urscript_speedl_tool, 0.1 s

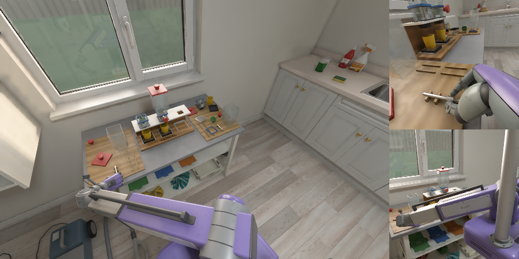R -461 847 463, -34 71 61, 88 0 48, 0, tips 15 36 121, 16 63 122, 7 32 72, -8 28 66, -17 30 57. Base. Camera 874, 0 71 71, 100 0 0

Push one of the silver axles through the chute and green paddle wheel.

speedl(in_tool([0.000, 0.000, 0.000, 0.00, 0.00, 0.00]), a=5)
rq_move(250)
set_thumb([0.000, -0.055, 0.003])
set_index([0.000, 0.043, 0.000])
set_middle([0.000, 0.001, 0.010])
set_ring([0.000, 0.000, 0.000])
set_little([-0.013, -0.003, -0.001])
set_base([0.000, 0.000, 0.00])
